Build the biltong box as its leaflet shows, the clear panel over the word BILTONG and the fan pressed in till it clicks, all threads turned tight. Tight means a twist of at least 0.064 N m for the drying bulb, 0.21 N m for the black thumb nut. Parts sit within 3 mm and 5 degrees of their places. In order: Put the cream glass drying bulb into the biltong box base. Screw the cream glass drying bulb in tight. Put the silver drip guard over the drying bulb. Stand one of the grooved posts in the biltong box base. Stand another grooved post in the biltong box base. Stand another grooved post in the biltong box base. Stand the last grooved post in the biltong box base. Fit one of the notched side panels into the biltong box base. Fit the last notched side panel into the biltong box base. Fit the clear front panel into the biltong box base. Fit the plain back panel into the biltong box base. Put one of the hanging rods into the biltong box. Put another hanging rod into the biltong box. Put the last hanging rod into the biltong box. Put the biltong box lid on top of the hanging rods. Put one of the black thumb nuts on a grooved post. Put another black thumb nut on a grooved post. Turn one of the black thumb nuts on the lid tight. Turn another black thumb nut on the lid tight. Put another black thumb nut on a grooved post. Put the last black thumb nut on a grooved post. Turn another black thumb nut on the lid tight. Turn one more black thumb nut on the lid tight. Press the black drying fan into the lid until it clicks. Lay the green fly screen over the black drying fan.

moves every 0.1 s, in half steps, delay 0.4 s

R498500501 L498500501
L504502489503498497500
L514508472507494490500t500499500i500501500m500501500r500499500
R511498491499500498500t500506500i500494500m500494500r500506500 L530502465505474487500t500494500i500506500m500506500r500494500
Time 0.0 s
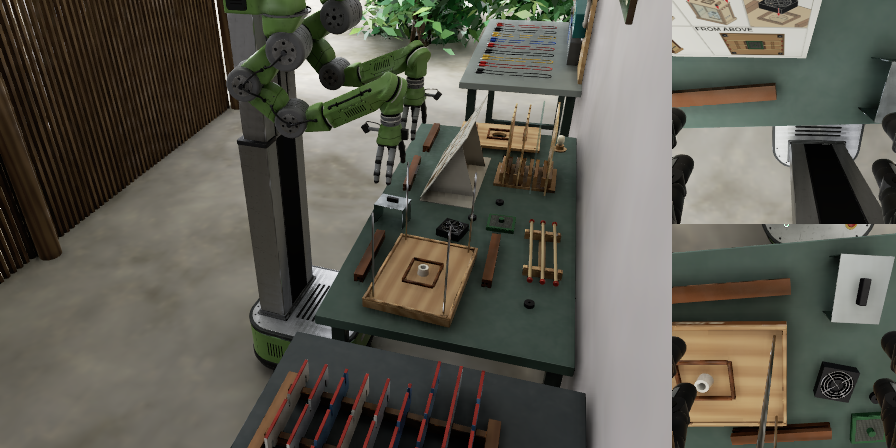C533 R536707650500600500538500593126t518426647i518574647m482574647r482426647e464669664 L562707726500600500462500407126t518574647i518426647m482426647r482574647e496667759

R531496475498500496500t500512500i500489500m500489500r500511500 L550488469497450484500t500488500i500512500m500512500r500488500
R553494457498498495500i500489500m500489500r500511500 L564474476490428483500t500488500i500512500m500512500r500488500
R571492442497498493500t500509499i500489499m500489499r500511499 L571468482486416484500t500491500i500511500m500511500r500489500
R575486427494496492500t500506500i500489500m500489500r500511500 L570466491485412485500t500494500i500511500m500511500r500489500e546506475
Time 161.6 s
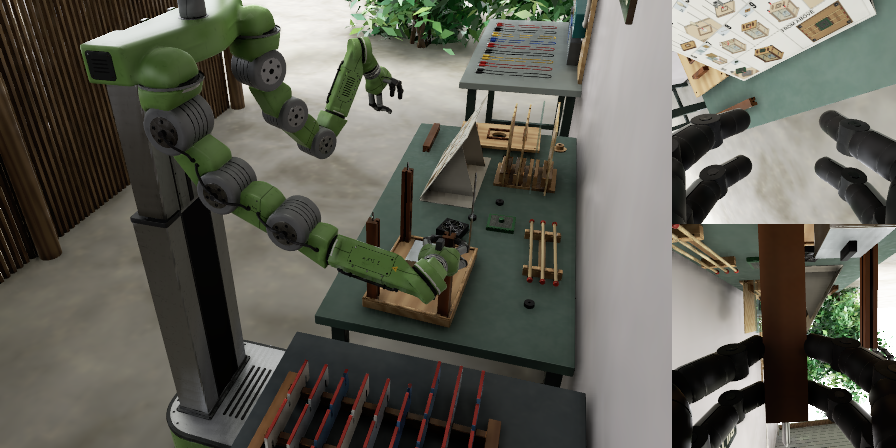C533 R563711549536529589407499538021t518482645i518519645m482518645r482482645e472672522 L542685731542582539440557445046t519531647i518469647m482469647r482531647e479692673

Rt500498500i500501500m500501500r500499500
Rt500498500i500501499m500502499r500499500
Rt500494500i500505500m500505500r500494500
Rt500488500i500512500m500512500r500487500
Rt500490501
Rt500493501i500507501m500508501r500492501
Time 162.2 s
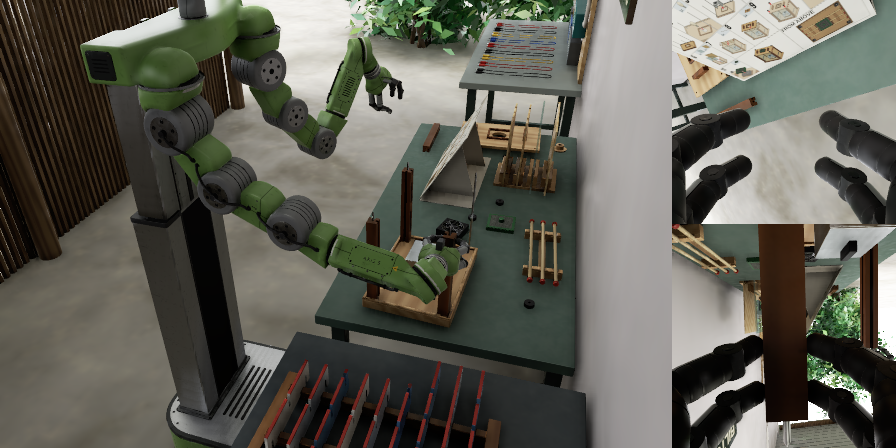C533 R563711549536529589407499538026t518480646i518522646m482521646r482480646e472672522 L542685731542582539440557445046t519531647i518469647m482469647r482531647e479692673

hold
hold
hold
hold
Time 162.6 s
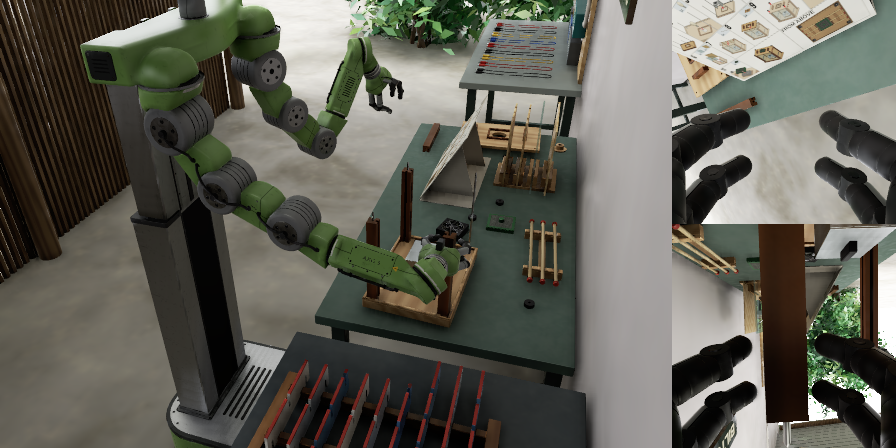C533 R563711549536529589407499538045t518470646i518531646m482530646r482470646e472672522 L542685731542582539440557445046t519531647i518469647m482469647r482531647e479692673

R489490478
R479480454502500500500t500502500i500498500m500498500r500502500
R474458436509502494500t500505499i500493499m500493499r500507499
R475436432517504486500t500501500i500498500m500498500r500502500
R479418439526508479500
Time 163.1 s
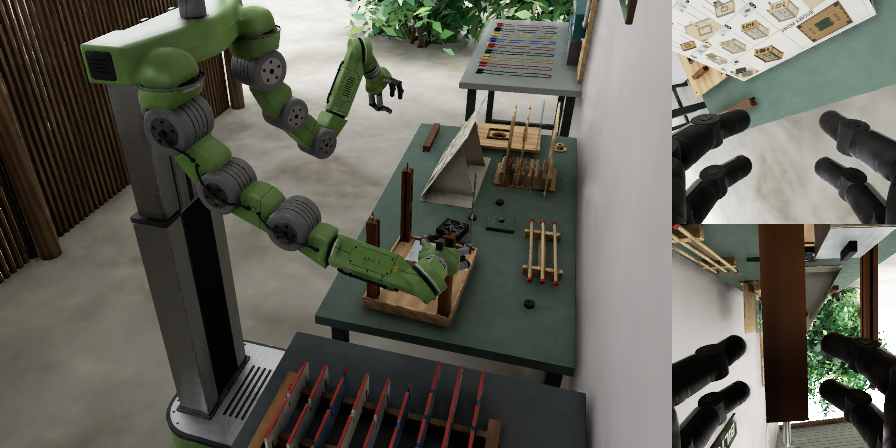C533 R563710549536529589407499538050t518467647i518533647m482533647r482467647e472672522 L542685731542582539440557445046t519531647i518469647m482469647r482531647e479692673

R484412450529508476500i500502500e481500480
R488408458531510476500r500499500e486498483
R490406459533510474500
R491408461533510474500
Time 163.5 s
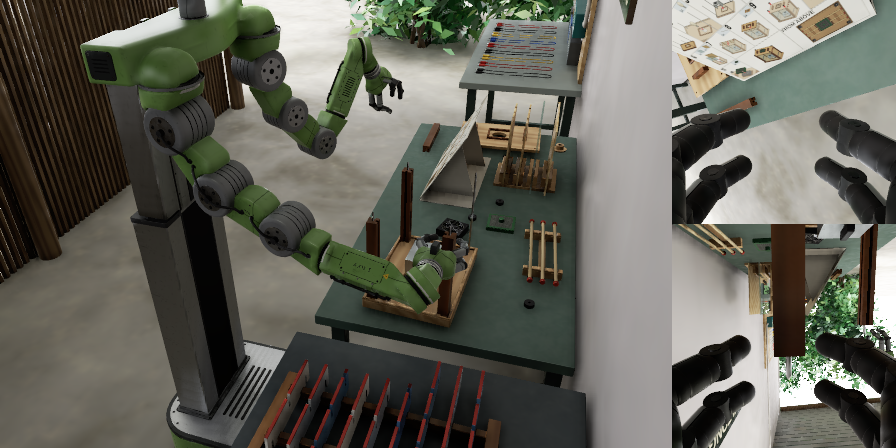C533 R559701536540519590408502540043t518470646i518529647m482530646r482471647e468672517 L542684731542582539440557445046t519531647i518469647m482469647r482531647e479692673

R490406459533510474500
R490406457533510474500
R486410458533508474500
R474412453533508474500
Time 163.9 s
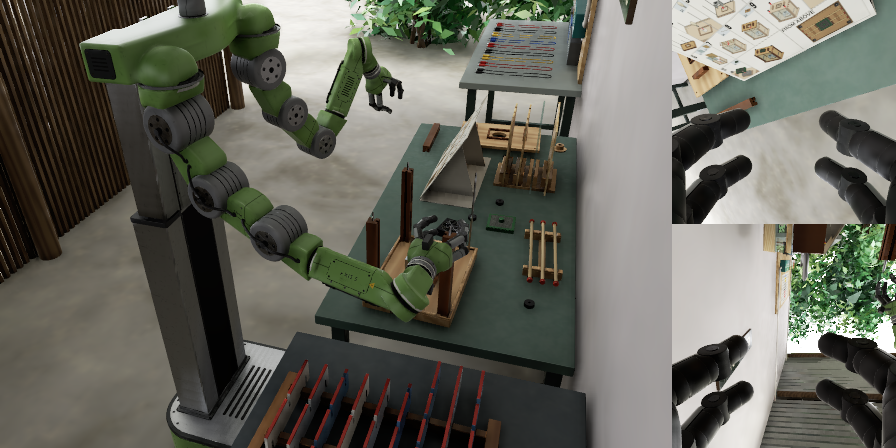C533 R557681528547493588412508547046t518469647i518531647m482531647r482469647e464673514 L542684731542582539440557445046t519531647i518469647m482469647r482531647e479691673

R461418448532506472500
R447422441530506470500
R440428438530506470500
R435430435530504470500
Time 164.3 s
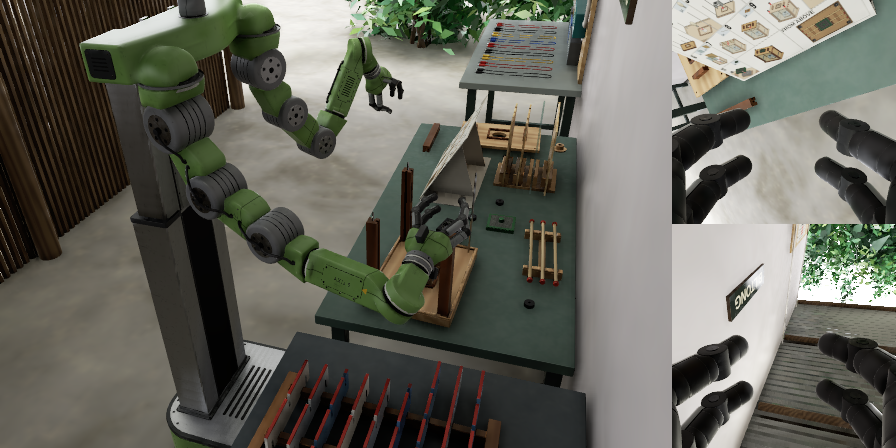C533 R555662519548466581417513555046t518469647i518531647m482531647r482469647e462673513 L542684731542582539440557445046t519531647i518469647m482469647r482531647e479692673

R435430435530504470500e487496491 Le502502500
R436430437528504471500
R436430437528504471500
R436430437527502469500
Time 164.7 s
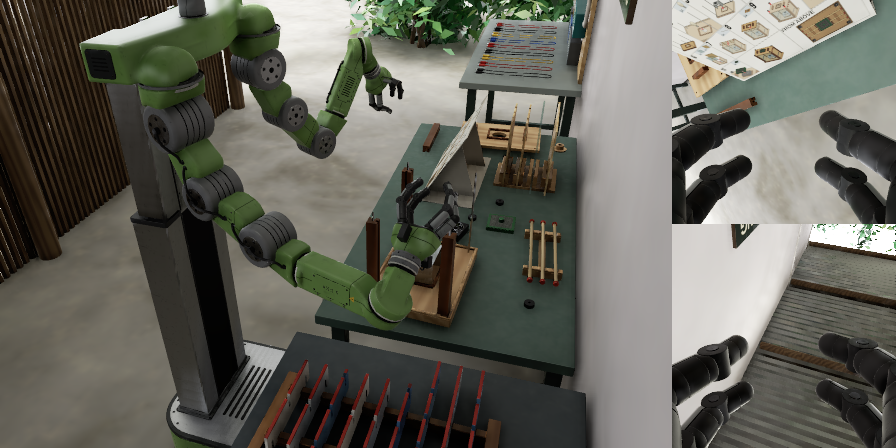C533 R544646507542441569423517561046t518469647i518531647m482531647r482469647e458675511 L542684731542582539440557445046t519531647i518469647m482469647r482531647e479692673

R434432438529502468500
R427440437529502468500
R421452439527502469500
R414466441525500467500
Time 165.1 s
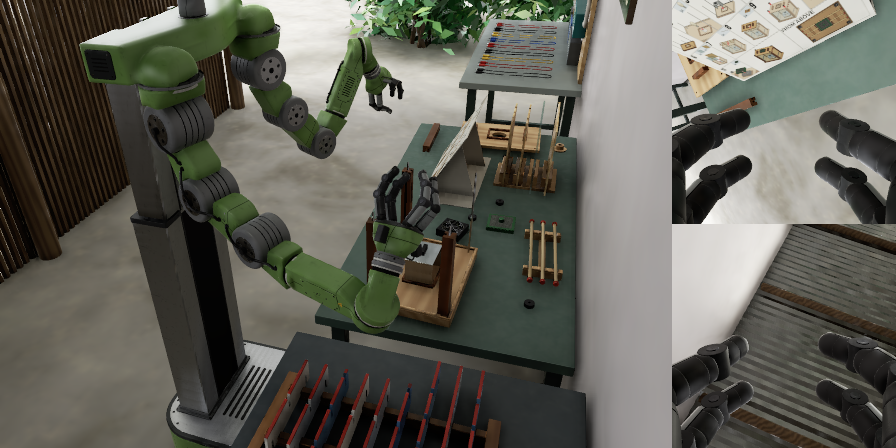C533 R533633495532425557428520566046t518469647i518531647m482531647r482469647e455674510 L542684731542582539440557445046t519531647i518469647m482469647r482531647e479692673

R408476442525500467500
R405482441523500468500e485498497 Le502502500
R404482443523500466500
R403482441523498466500
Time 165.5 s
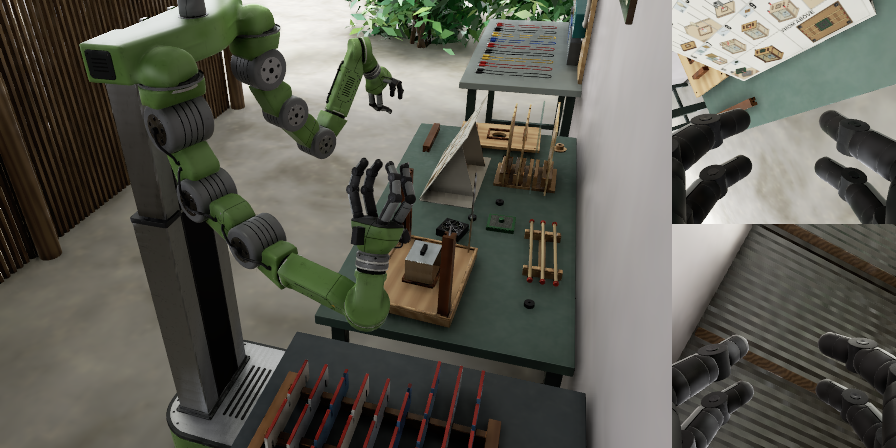C533 R518620482515410541433522571046t518469647i518531647m482531647r482469647e453674509 L542684731542582539440557445046t519531647i518469647m482469647r482531647e479692673

R404482443523498466500
R404480443523498466500
R404482443523498466500
R404490443523498466500
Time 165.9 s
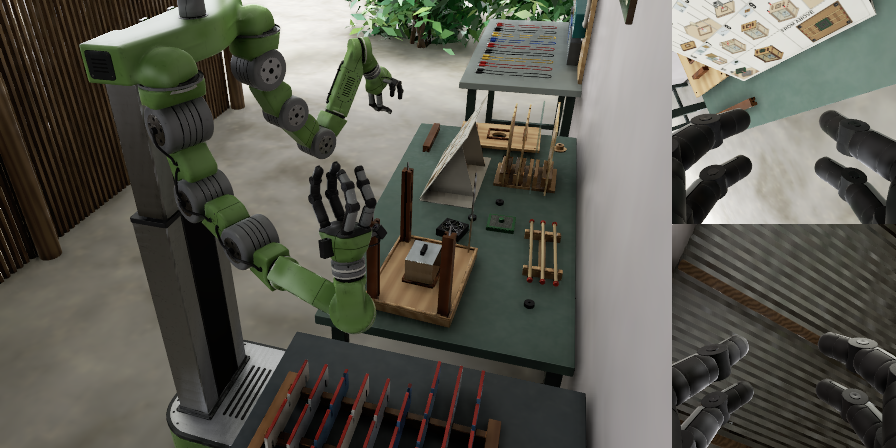C533 R496615468491404525440525576046t518469647i518531647m482531647r482469647e449674508 L542684731542582539440557445046t519531647i518469647m482469647r482531647e479692673

R404500445522496464500
R408514450520496464500e490490500 Le502502500
R416524459518496465500
R444520474513496476500
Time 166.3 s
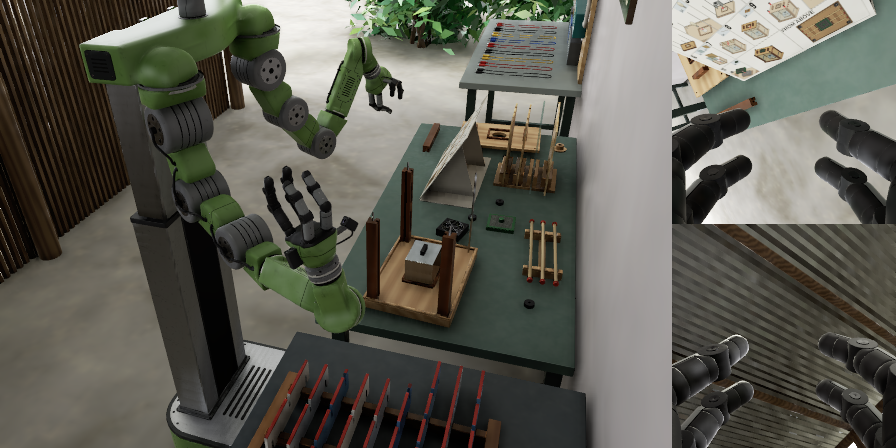C533 R476612456468406511445527579046t518469647i518531647m482531647r482469647e446673508 L542684731542582539440557445046t519531647i518469647m482469647r482531647e479692673

hold
R496502499
hold
hold
